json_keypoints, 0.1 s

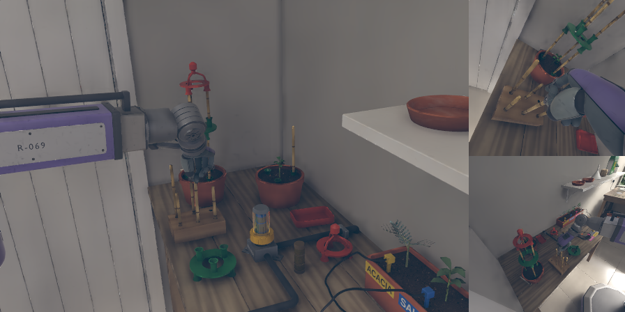R 606 -90 158, 0 0 -100, 77 64 0, 0, tips 24 69 89, 21 93 122, 7 34 98, -8 26 81, -18 28 71. Base. Camera -65 -865 639, 68 63 -37, 67 -74 -5
{"arm": {"points": [606.9, -90.1, 277.8, 598.7, -96.6, 157.8, 614.0, -83.7, 157.8], "thumb": [24.5, 69.3, 89.0], "index": [21.1, 92.8, 122.1], "middle": [6.7, 33.6, 98.0], "ring": [-8.4, 26.4, 80.8], "little": [-17.6, 28.0, 71.2]}, "base": [0.0, 0.0, 0.000]}

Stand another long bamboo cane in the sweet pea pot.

{"arm": {"points": [607.7, -90.0, 311.1, 599.4, -96.3, 191.1, 614.7, -83.5, 191.0], "thumb": [24.5, 71.4, 88.3], "index": [21.1, 92.7, 122.5], "middle": [6.6, 32.5, 98.0], "ring": [-8.4, 26.3, 80.4], "little": [-16.7, 28.2, 71.5]}}
